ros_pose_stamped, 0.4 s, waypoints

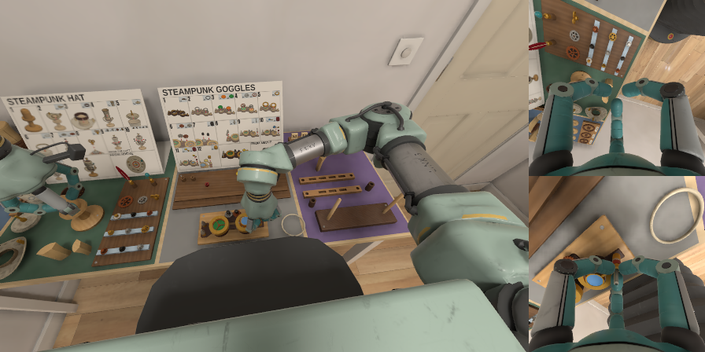R 348 -31 852, 0 0 -100, -93 -38 0, 7, tips 0 -12 132, 10 6 132, -10 6 132. L 351 367 1034, 0 1 -100, -64 -76 0, 17, tips 0 17 133, 14 -8 133, -14 -8 133. Base. Head -8 52. Camera 99 -8 1387, 61 -9 -79, -14 -99 0
right_pose: {position: {x: 0.3476, y: -0.0307, z: 0.8524}, orientation: {x: -0.830, y: 0.557, z: 0.000, w: 0.000}}
right_gripper: {position: 0.0074}
right_thumb: {thumb_x: 0.0000, thumb_y: -0.0119, thumb_z: 0.1321}
right_index: {index_x: 0.0102, index_y: 0.0059, index_z: 0.1318}
right_middle: {middle_x: -0.0098, middle_y: 0.0057, middle_z: 0.1320}
left_pose: {position: {x: 0.3506, y: 0.3670, z: 1.0340}, orientation: {x: -0.939, y: 0.343, z: 0.000, w: 0.003}}
left_gripper: {position: 0.0174}
left_thumb: {thumb_x: 0.0000, thumb_y: 0.0168, thumb_z: 0.1325}
left_index: {index_x: 0.0145, index_y: -0.0085, index_z: 0.1328}
left_middle: {middle_x: -0.0143, middle_y: -0.0084, middle_z: 0.1330}
base: {forward: 0.0000, left: 0.0000, turn_left: 0.000}
head: {pan: -0.140, tilt: 0.907}

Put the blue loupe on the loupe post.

right_pose: {position: {x: 0.3481, y: -0.0317, z: 0.9051}, orientation: {x: -0.830, y: 0.557, z: 0.000, w: 0.000}}
right_gripper: {position: 0.0164}
right_thumb: {thumb_x: 0.0000, thumb_y: -0.0162, thumb_z: 0.1323}
right_index: {index_x: 0.0132, index_y: 0.0080, index_z: 0.1318}
right_middle: {middle_x: -0.0144, middle_y: 0.0085, middle_z: 0.1320}
left_pose: {position: {x: 0.4100, y: 0.2924, z: 1.0097}, orientation: {x: -0.941, y: 0.339, z: 0.000, w: 0.002}}
left_gripper: {position: 0.0186}
left_thumb: {thumb_x: 0.0000, thumb_y: 0.0174, thumb_z: 0.1325}
left_index: {index_x: 0.0149, index_y: -0.0089, index_z: 0.1328}
left_middle: {middle_x: -0.0148, middle_y: -0.0089, middle_z: 0.1330}
base: {forward: 0.0000, left: 0.0001, turn_left: 0.000}
